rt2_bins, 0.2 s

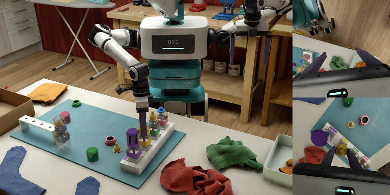R 551 -105 136, 0 0 -100, -98 -20 0, 49. L 288 333 331, 0 0 -100, 0 100 0, 128. Base. Camera 1699 81 916, -87 -13 -48, -12 99 -5

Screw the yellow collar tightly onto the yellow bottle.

0 127 128 128 128 128 48 165 128 128 128 128 128 128 0 128 128 128
